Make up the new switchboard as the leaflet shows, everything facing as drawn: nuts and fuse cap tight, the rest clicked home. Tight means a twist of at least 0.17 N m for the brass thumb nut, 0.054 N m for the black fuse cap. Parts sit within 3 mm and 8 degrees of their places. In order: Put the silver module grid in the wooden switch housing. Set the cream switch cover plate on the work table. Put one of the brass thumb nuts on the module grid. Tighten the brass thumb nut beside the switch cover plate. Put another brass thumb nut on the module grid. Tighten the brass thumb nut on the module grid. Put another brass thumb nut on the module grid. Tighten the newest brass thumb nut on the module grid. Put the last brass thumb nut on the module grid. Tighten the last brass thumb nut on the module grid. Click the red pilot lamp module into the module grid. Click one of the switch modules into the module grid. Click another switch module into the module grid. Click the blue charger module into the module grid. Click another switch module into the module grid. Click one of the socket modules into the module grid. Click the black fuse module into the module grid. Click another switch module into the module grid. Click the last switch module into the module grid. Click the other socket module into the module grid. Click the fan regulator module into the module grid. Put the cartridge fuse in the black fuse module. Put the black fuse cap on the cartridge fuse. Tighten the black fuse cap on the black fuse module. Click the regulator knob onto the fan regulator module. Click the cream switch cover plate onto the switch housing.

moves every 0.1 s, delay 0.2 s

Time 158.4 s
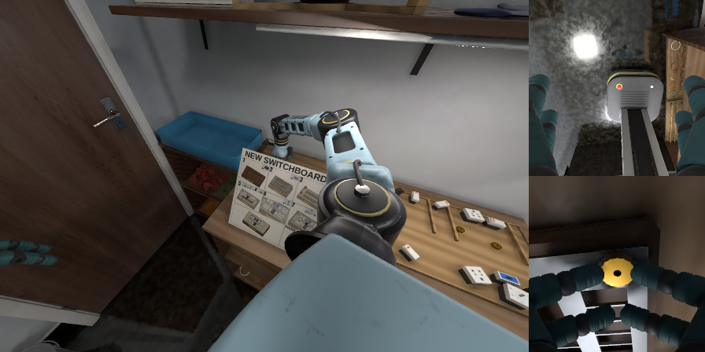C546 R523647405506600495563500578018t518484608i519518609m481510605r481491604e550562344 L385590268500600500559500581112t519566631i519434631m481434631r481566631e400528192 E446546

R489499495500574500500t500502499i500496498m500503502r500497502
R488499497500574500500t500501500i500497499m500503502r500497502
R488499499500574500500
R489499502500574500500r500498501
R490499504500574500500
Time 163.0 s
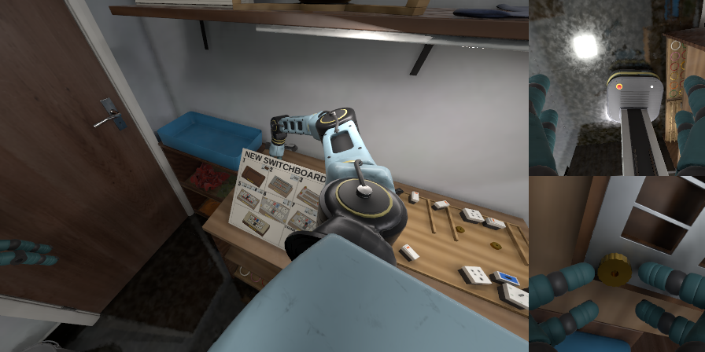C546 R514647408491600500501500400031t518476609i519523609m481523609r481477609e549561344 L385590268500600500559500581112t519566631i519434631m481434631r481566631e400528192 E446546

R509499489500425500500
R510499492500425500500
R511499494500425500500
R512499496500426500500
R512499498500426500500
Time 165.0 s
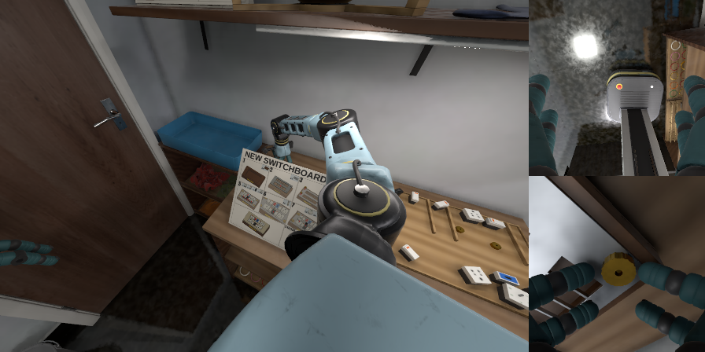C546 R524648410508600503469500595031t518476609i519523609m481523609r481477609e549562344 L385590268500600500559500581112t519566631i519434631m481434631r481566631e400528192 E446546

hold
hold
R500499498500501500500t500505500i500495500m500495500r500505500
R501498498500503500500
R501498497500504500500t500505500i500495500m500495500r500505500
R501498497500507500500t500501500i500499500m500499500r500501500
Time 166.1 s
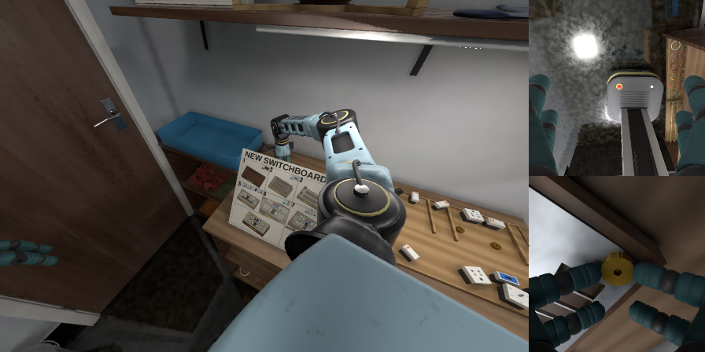C546 R524648409509600501489500599020t518482608i519519608m481517607r481483607e549562344 L385590268500600500559500581112t519566631i519434631m481434631r481566631e400528192 E446546

R496498487500573500500t500503499i500494497m500497499r500503499
R493498488500574500500t500503498i500493496m500497498r500503498
R492499489500575500500t500504498i500492495m500497498r500503498
R490499492500574500500i500493496e497497500
R489498494500575500500t500505498i500491495m500497499r500503499
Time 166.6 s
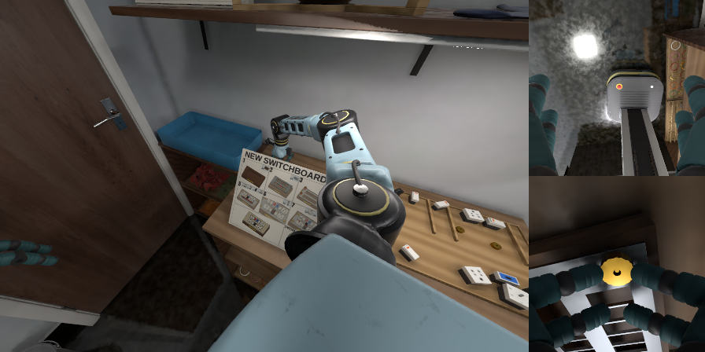C546 R522648404506600493573501568018t518483607i519518608m481513605r481487605e549562344 L385590268500600500559500581112t519566631i519434631m481434631r481566631e400528192 E446546

R488498497500574500500i500492496m500498500r500502500
R488498499500575500500
R489499501500575500500t500504498i500493497m500501501r500500501
R490499503500575500500t500503499i500494498m500502502r500498502
R491499505500575500500i500495498m500503502r500497502
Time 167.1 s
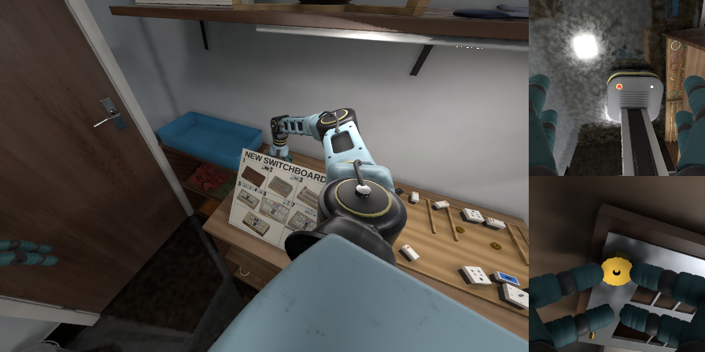C546 R517648403497600491596500473018t518483608i519517608m481510604r481490604e549562344 L385590268500600500559500581112t519566631i519434631m481434631r481566631e400528192 E446546

R493499507500575500500t500503499i500496498r500497502
R495499509500575500500t500503499
R497499510500575500500i500497498m500502501r500498501
R500499510500575500500m500501501e495497502
R502499510500575500500
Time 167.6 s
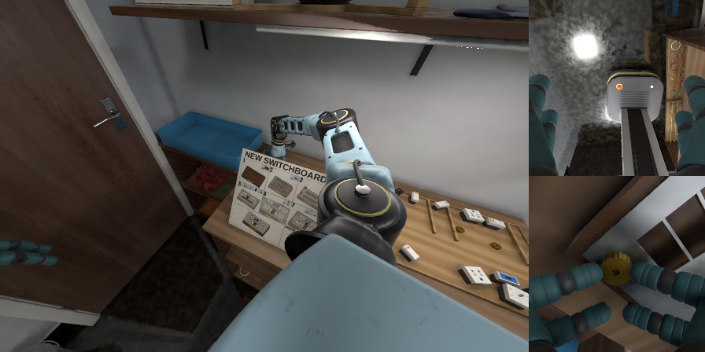C546 R514647407491600497527500404018t518482609i519517609m481512606r481487606e549562344 L385590268500600500559500581112t519566631i519434631m481434631r481566631e400528192 E446546

R505499509500575500500
R507499508501575500500i500496498m500499500r500501500
R509499507501575499500
R510499505501575499500
R512499503500575500500
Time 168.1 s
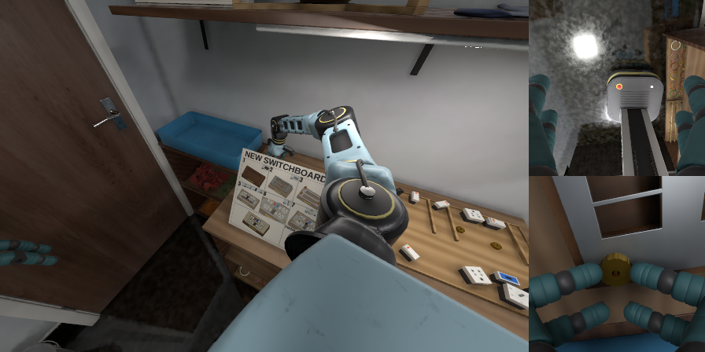C546 R515647411493600506432499427018t518482609i519517609m481513607r481486607e548561344 L385590268500600500559500581112t519566631i519434631m481434631r481566631e401528192 E446546

R512499500500575500500
R513499498500575500500
R512499496501573500500i500496498m500501500r500499500
R510499495501563500500
R508499494501550499500t500502499i500496498
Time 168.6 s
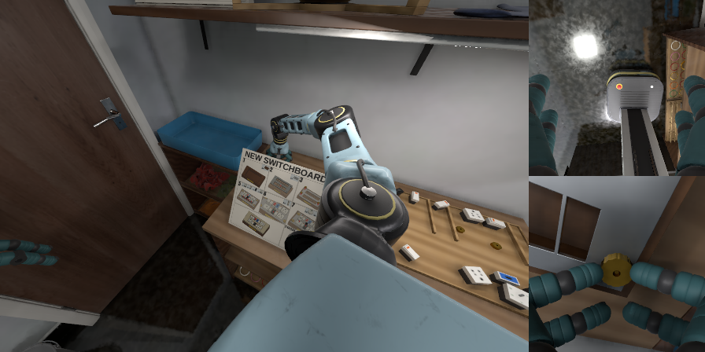C546 R520647413502600508405500530018t518483609i519517609m481512607r481487607e548560344 L385590268500600500559500581112t519566631i519434631m481434631r481566631e400528192 E446546

R505499495500532500500m500501500e495498502
hold
hold
Ri500495497
Rt500503499m500499500
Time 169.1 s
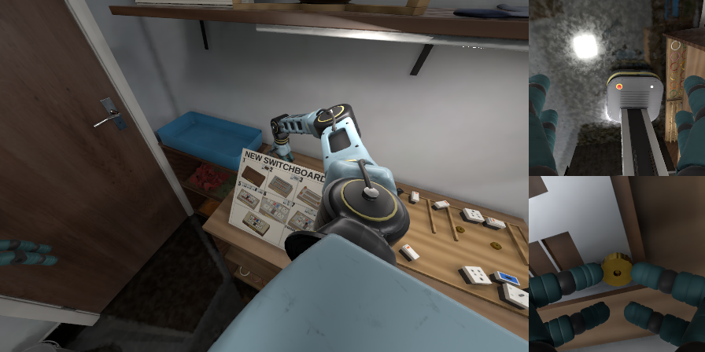C546 R522647412505600506428500569019t518483608i519518609m481514607r481486607e547560345 L385590268500600500559500581112t519566631i519434631m481434631r481566631e401528192 E446546

Rr500501500
R500499498500499500500t500501500i500497499
R500499499501496500500t500499500i500500501m500501500r500499500
R499499499501489500500t500497500i500502500m500503500r500497500
R498498500501479500500t500496500i500504500m500505500r500495500
R495498501500464500500t500494500i500506499m500508501r500492501
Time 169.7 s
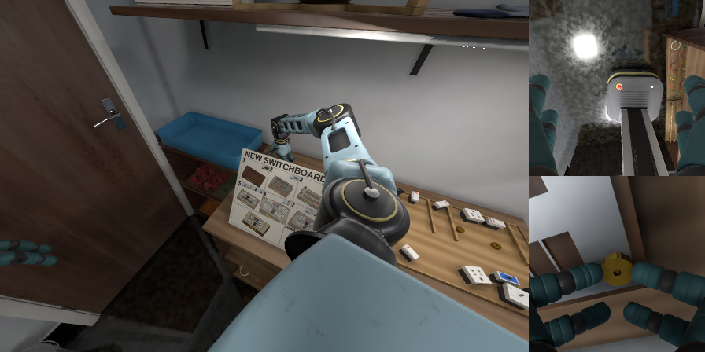C546 R522647412505600506427500568020t518482609i519518610m481513607r481486607e547559345 L385590268500600500559500581112t519566631i519434631m481434631r481566631e400528192 E446546

R492498502500448500500t500496500i500506499m500507501
R490498502500436500500i500503500m500506502r500495502
R488498500501429500500i500501500r500497501
R488499498501426500500i500499500r500498501
R489499495501425500500
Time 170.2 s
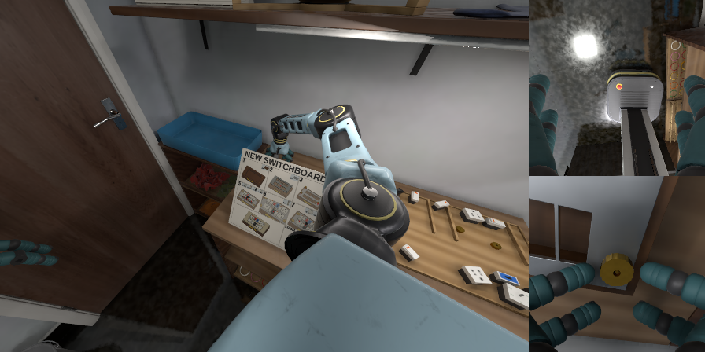C546 R519647413501600508401500515032t518477609i519525609m481522608r481478608e548560345 L385590268500600500559500581112t519566631i519434631m481434631r481566631e400528192 E446546

R490499493500425500500
R491499491500426500500
R493499489500426500500
R494499488500426500500
R497498487500425500500e498499500
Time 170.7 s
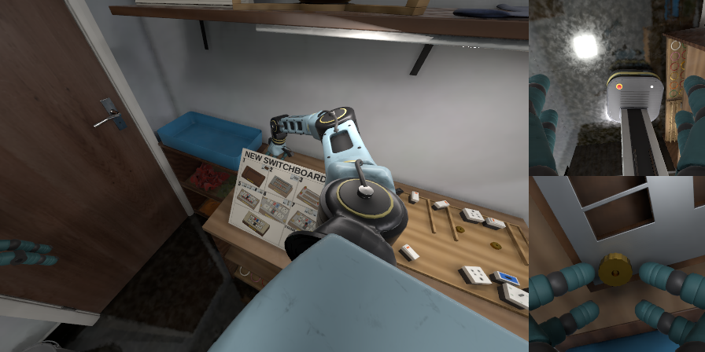C546 R515647411493600505435500424031t518477609i519524609m481523609r481477609e548561344 L385590268500600500559500581112t519566631i519434631m481434631r481566631e400528192 E446546

R500498486500425500500
R502498487500425501500
R504499487500425501500
R506499488500425501500
R509499489500425500500
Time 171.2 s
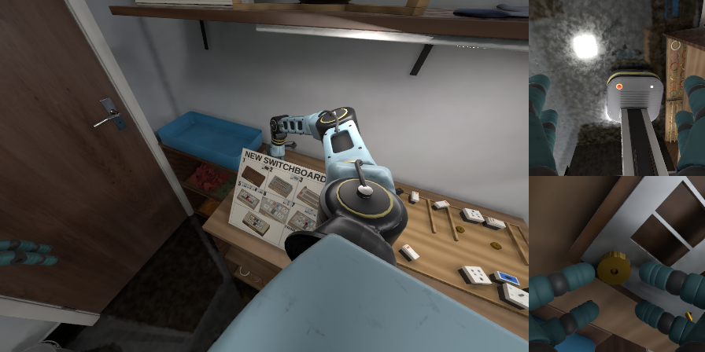C546 R514647407492600497532500405031t518477609i519524609m481523609r481477609e549561344 L385590268500600500559500581112t519566631i519434631m481434631r481566631e400528192 E446546

R510499492500426500500
R512499494500426500500
R512499496500426500500
R512499498500425500500
R512499501500425500500e497498500
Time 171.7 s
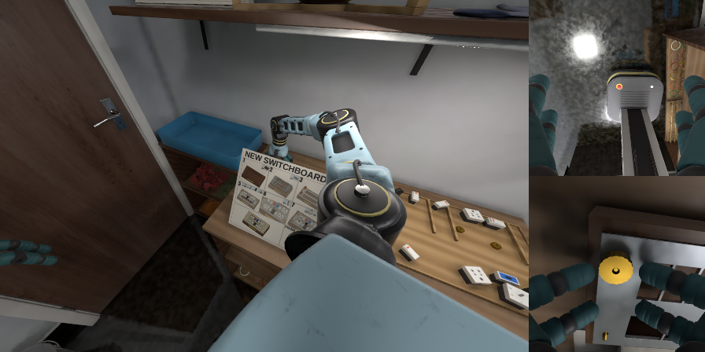C546 R518647403499600491599500488031t518477609i519524609m481523609r481477609e549562344 L385590268500600500559500581112t519566631i519434631m481434631r481566631e400528192 E446546

R512499503500425500500
R510499505500426500500
R509499507500426500500
R507499509500426500500
R504499510500425500500
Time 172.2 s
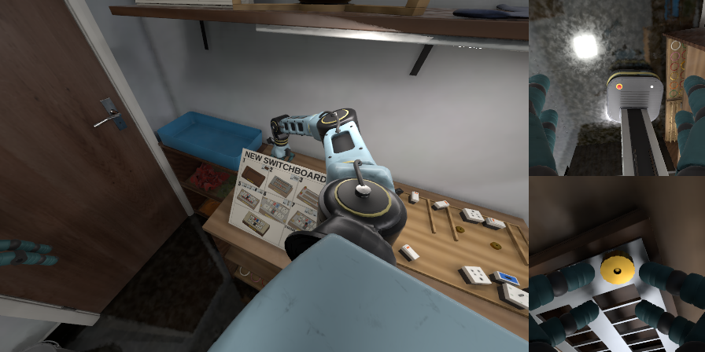C546 R523647405507600494562500578031t518477609i519524609m481523609r481477609e549562344 L385590268500600500559500581112t519566631i519434631m481434631r481566631e400528192 E446546

R502499510500431500500
R500499508500442500500
R500499505500459500500
R500499502501476500500
hold
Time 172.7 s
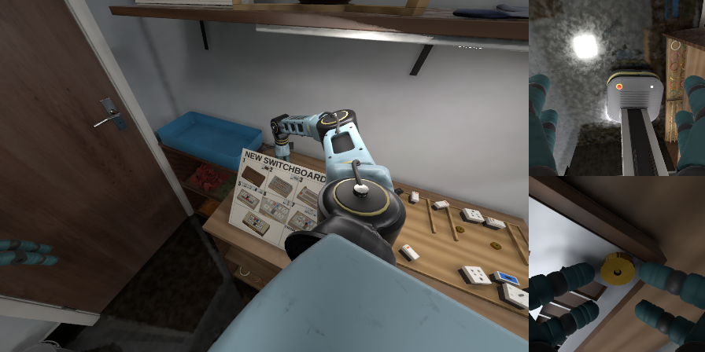C546 R524648409508600501484500599031t518477609i519524609m481523609r481477609e549562344 L385590268500600500559500581112t519566631i519434631m481434631r481566631e400528192 E446546

hold
hold
hold
R500499498500502500500t500505500i500495500m500495500r500505500
R500499498500503500500
R500499498500505500500i500495500m500495500
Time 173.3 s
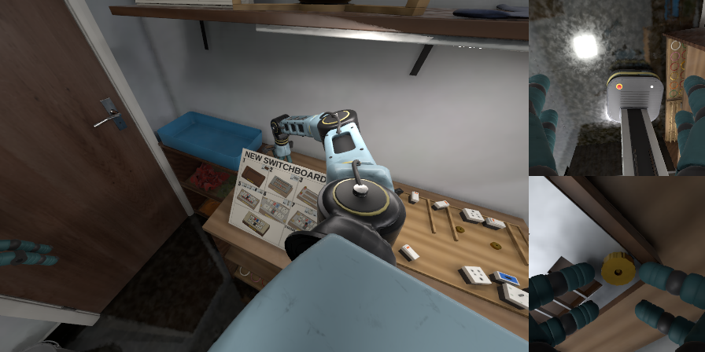C546 R524648410508600503470500595030t518477609i519523609m481522609r481478609e550562344 L385590268500600500559500581112t519566631i519434631m481434631r481566631e400528192 E446546

R501498497500506500500t500504500i500495500m500496500r500504500
R501498496500515500500t500501500i500498499m500498499r500501499
R501498494500526500500t500502498i500495496m500496497r500504497
R500499491500543500500t500503497i500493495m500495496r500505496
R499499489500558500500m500495496
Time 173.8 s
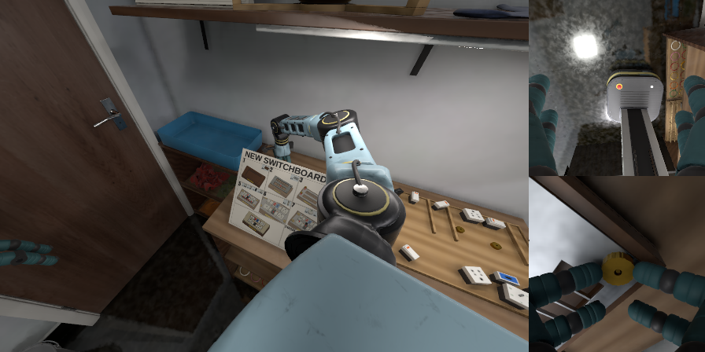C546 R524647409508600502480500598021t518482609i519519610m481517609r481483608e549562344 L385590268500600500559500581112t519566631i519434631m481434631r481566631e400528192 E446546

R498499487500568500500t500503498i500493496m500495497r500505497e496498502
R496498487500573500500t500503498
R493498488500574500500t500505498i500491496m500496499r500504499
R491498489500574500500m500498500r500502500
R490499492500574500500t500505499i500492497m500499501r500501501
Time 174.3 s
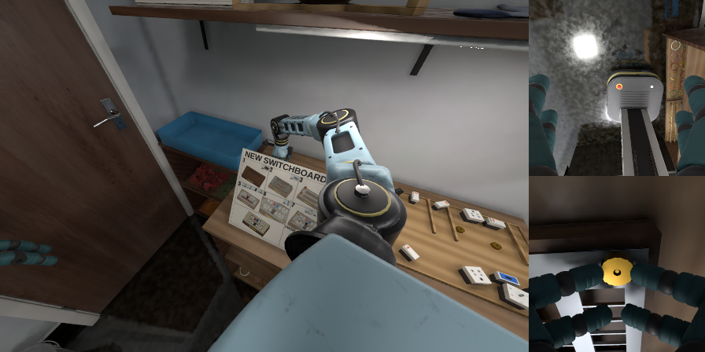C546 R522648405506600494566500575018t518483607i519517608m481510604r481489604e549562344 L385590268500600500559500581112t519566631i519434631m481434631r481566631e400528192 E446546

R489499494500575500500t500504499i500493497m500501502r500499502
R488499496500575500500t500503499i500495497m500502502r500498502
R488499498500575500500t500502499i500496498m500503502r500497502
R489499501500575500500t500501500i500497499m500504502r500496502
R490499504500575500500i500498499m500504502r500496502
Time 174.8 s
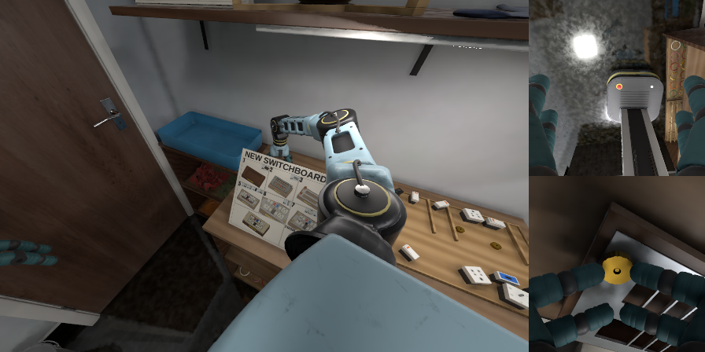C546 R518647403499600491600500493017t518484608i519517609m481510606r481489606e549562344 L385590268500600500559500581112t519566631i519434631m481434631r481566631e400528192 E446546

R491499506500575500500t500501500e495498501
R493500507500574500500r500499501
R495500509500574500500t500503499i500497499m500499500
R498500510500575500500i500496498r500502499
R500499510501575500500t500504498m500498499
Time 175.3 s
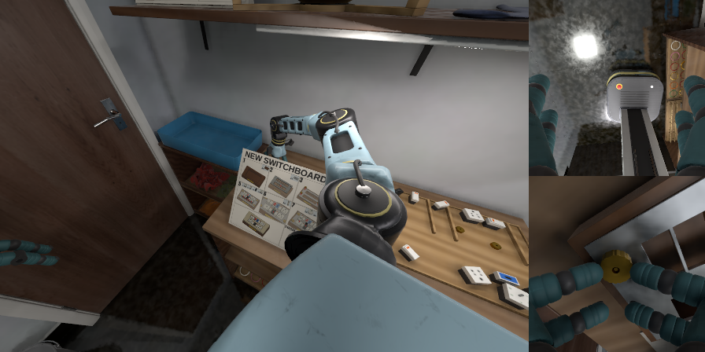C546 R514647406492600496546500411019t518482609i519517609m481514608r481485608e549562344 L385590268500600500559500581112t519566631i519434631m481434631r481566631e401528192 E446546

R503499510501575500500
R505499509501575500500i500497499
R507500508500575500500t500503499
R509500506500575500500i500498499m500501500r500499500
R511500505500575500500r500499501e495498501
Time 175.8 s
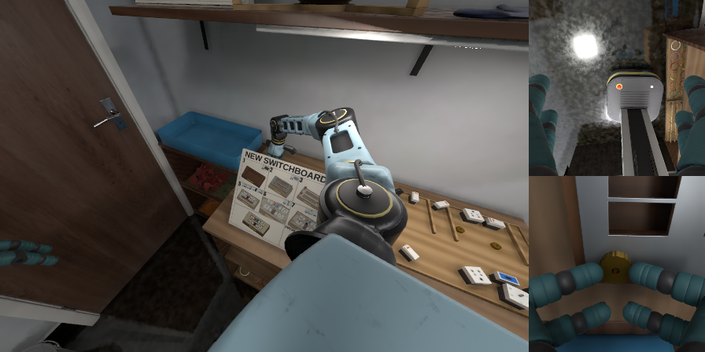C546 R514647411493600504448500415018t518483609i519517608m481512607r481487607e548561344 L385590268500600500559500581112t519566631i519434631m481434631r481566631e400528192 E446546

R512499502501575500500e497496502
R512499500501575500500e497496501
R513499498501575500500e497498502
R512499496501573500500e496497502
R510500494501563499500e497500501
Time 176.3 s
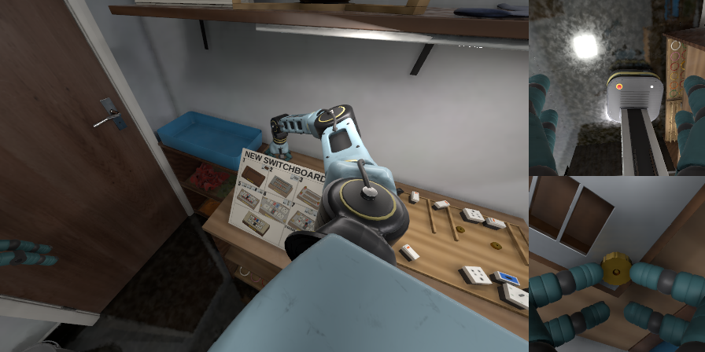C546 R519647413500600508401499511018t518483609i519517609m481513607r481486608e548560345 L385590268500600500559500581112t519566631i519434631m481434631r481566631e400528192 E446546

R507499494500550499500e496501501
R505500495500532500500m500501501e497501501
Ri500498499r500499500
hold
Rt500501499
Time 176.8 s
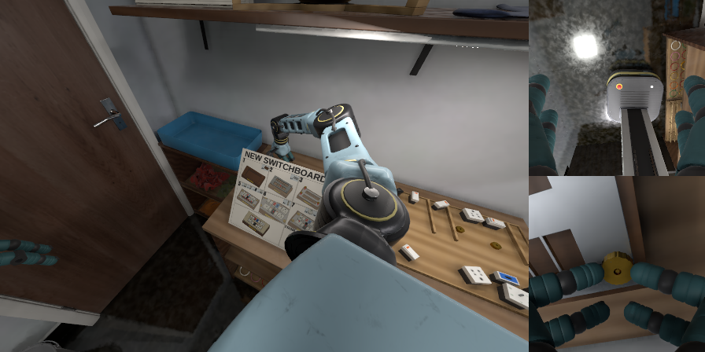C546 R522647412505600506426500567018t518483609i519518609m481514607r481486608e547560345 L385590268500600500559500581112t519566631i519434631m481434631r481566631e400528192 E446546

hold
hold
R500499499500497499500t500501500i500499500
R499499499501493499500t500501500i500500501
R498499500501483500500t500498500i500502500m500502500r500498500
R496499501501472500500t500496500i500505500m500505500r500495500
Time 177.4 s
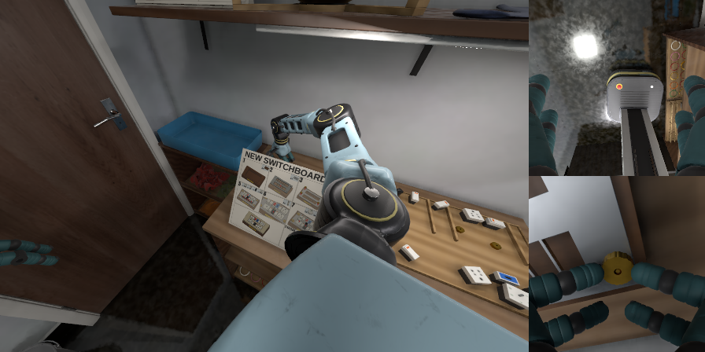C546 R522647412506600506427500569019t518483608i519518609m481514608r481485608e547559345 L385590268500600500559500581112t519566631i519434631m481434631r481566631e400528192 E446546

R493499502500456500500t500493500i500506500m500508500r500493500
R491498502500442500500i500506500m500507501r500493501
R489498501500432500500i500502500m500505501
R489498499500428500500t500499500m500503501
R489498496501426500500i500499500
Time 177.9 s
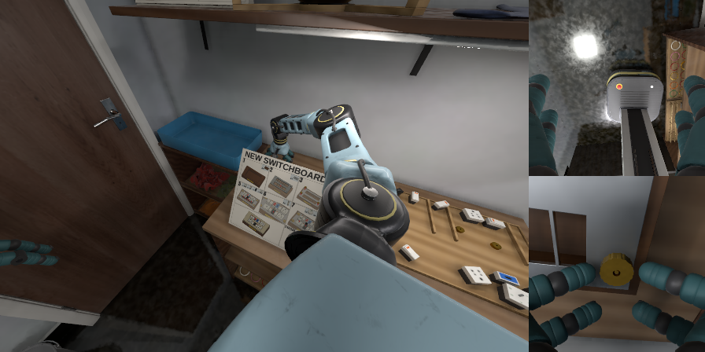C546 R520647413502600508403500524032t518477609i519524609m481521608r481479608e547560345 L385590268500600500559500581112t519566631i519434631m481434631r481566631e400528192 E446546

R489499494500425500500i500499500
R490499492500425500500
R491499490500425500500
R493499488500426501500
R496499487500426501500
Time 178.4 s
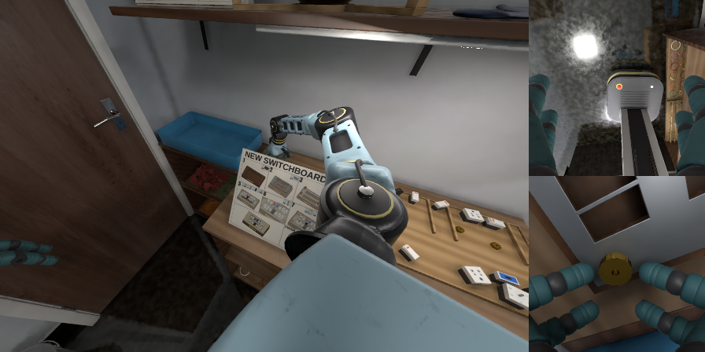C546 R515647412494600506428500430031t518476609i519524609m481523609r481477609e548561345 L385590268500600500559500581112t519566631i519434631m481434631r481566631e400528192 E446546

R499499486500426501500e500501500
R501498487501425500500e499500501
R503498487501425500500e498499502
R505498488500425500500
R508499489500425500500
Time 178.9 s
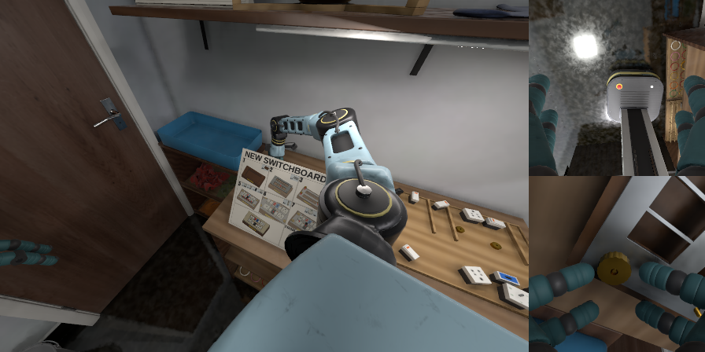C546 R514647407491600498522500402031t518476609i519524609m481523609r481477609e549561344 L385590268500600500559500581112t519566631i519434631m481434631r481566631e400528192 E446546

R509499490500425500500
R511499492500426500500
R512499494500426500500
R512499497500426500500
R512499500500425500500
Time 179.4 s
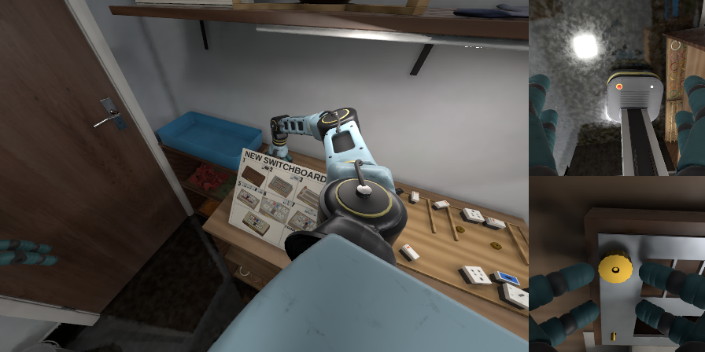C546 R517647403497600492595500468031t518476609i519524609m481523609r481477609e549561344 L385590268500600500559500581112t519566631i519434631m481434631r481566631e400528192 E446546

R511499503500425500500
R511499504500425500500
R509499506500425500500
R508499508500426500500e496499501
R506499509500426499500e495498501
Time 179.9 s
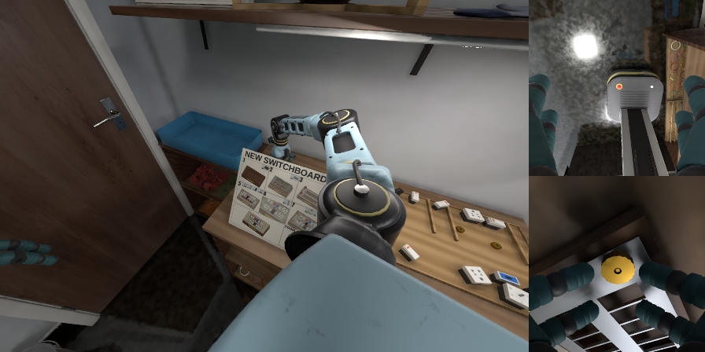C546 R522647404505600493576500564031t518476609i519524609m481523609r481477609e550562344 L385590268500600500559500581112t519566631i519434631m481434631r481566631e400528192 E446546

R504499510500428500500
R502499509500437500500
R500499507500449500500
R500499504501468500500
R500499501501483500500
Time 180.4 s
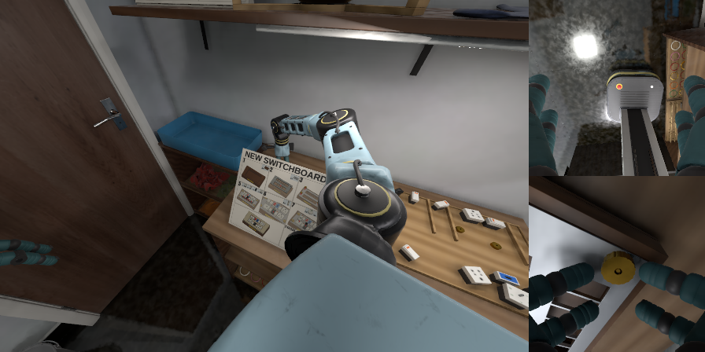C546 R524648409508600501484501599031t518476609i519524609m481523609r481477609e549562344 L385590268500600500559500581112t519566631i519434631m481434631r481566631e400528192 E446546

hold
hold
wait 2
R500498499500502500500t500505500i500495500m500495500r500505500
R500498498500503500500
R500498498500504500500i500495500m500495500
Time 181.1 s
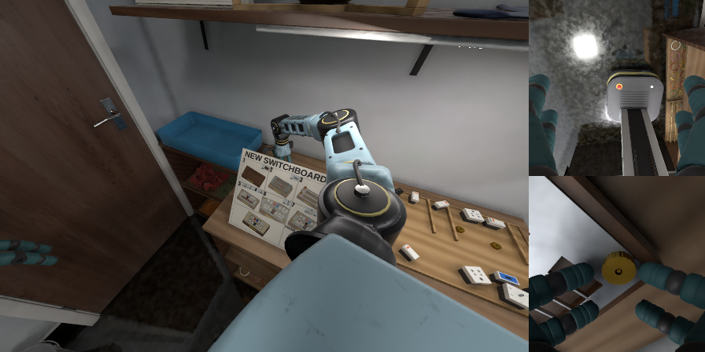C546 R524648410508600503470500595031t518476609i519524609m481523609r481477609e549562344 L385590268500600500559500581112t519566631i519434631m481434631r481566631e400528192 E446546

R500499497500506500500t500503500m500498500
R501499496500515500500t500501499i500497498m500498498r500502499
R501499494500526500500t500503498i500494496m500495497r500505497
R500499491500543500500t500504497i500491494m500492495r500508495
R499499489500558500500t500505497i500491494m500492495
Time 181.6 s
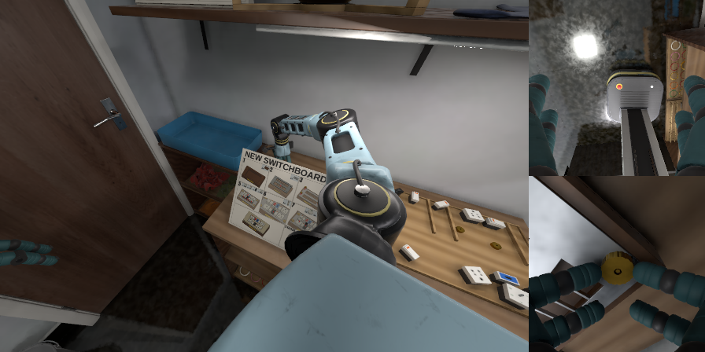C546 R524647409508600502480500598021t518482608i519519609m481518608r481482608e549562344 L385590268500600500559500581112t519566631i519434631m481434631r481566631e400528192 E446546

R497499487500568500500i500492495m500495497
R496498487500573500500t500504499i500493497m500498500r500502500
R493499488500574500500t500501501i500497500m500503503r500497503
R492499489500575500500
R490500492500574499500e496497500
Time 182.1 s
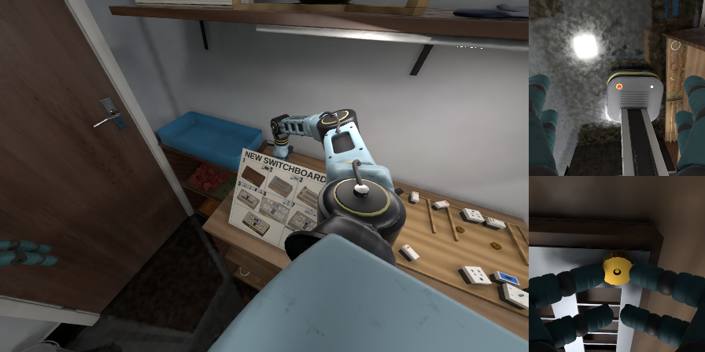C546 R523647406507600496550500587016t518484607i519516607m481510604r481490604e549562344 L385590268500600500559500581112t519566631i519434631m481434631r481566631e400528192 E446546

R489500494500575500500r500499501
R488500497500574500500
R488500499500575500500
R489500501499575500500i500498500
R489501503499575500500
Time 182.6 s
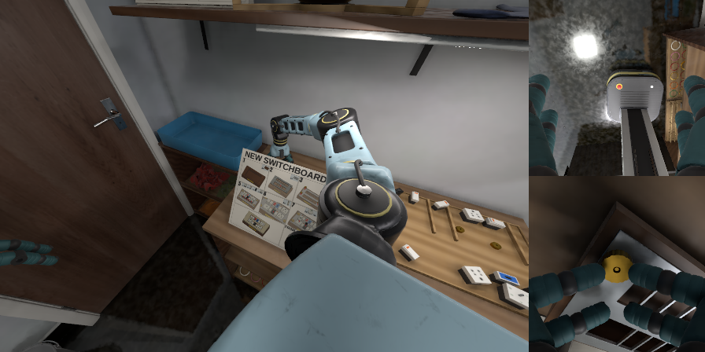C546 R519647403500600492600500503015t518484608i519516607m481513607r481487607e549561344 L385590268500600500559500581112t519566631i519434631m481434631r481566631e400528193 E446546

R491501506500574500500i500499501m500501501r500499501
R493501508500574500500i500500501
R495501509500575500500
R497501510500575501500
R500501510500575500500
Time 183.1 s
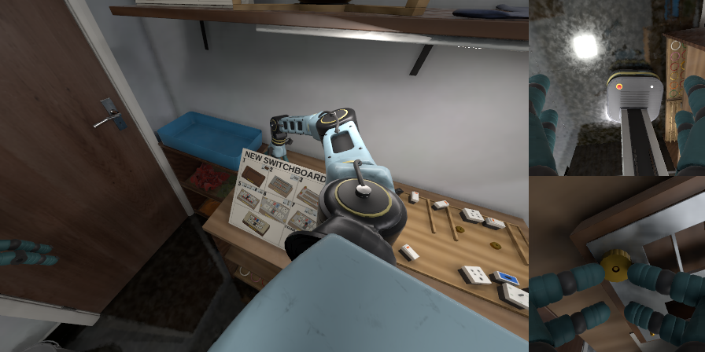C546 R514647406493600496546500411015t518484608i519515607m481514607r481486608e549562345 L385590268500600500559500581112t519566631i519434631m481434631r481566631e401528193 E446546

R502501510501575500500e497498501
R505501509500575500500e496497501
R507501509501575500500e496497501
R509500507501575500500e497498501
R511500505501575500500e497497501
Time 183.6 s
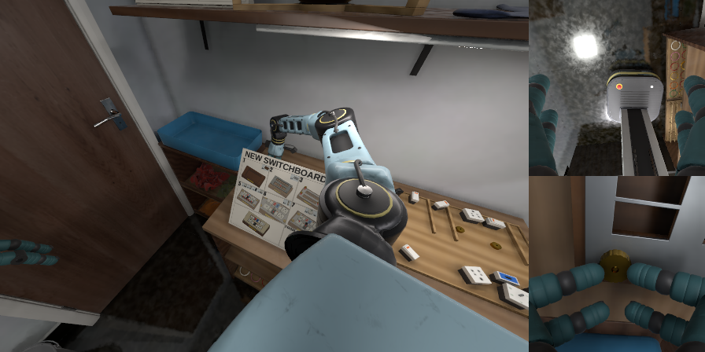C546 R514647411493600504448500415016t518483608i519515607m481514607r481486608e548561345 L385590268500600500559500581112t519566631i519434631m481434631r481566631e401528193 E446546

R512501503501575500500
R513501500501575500500
R513501498501575500500
R512501496501573500500
R510501495501563500500
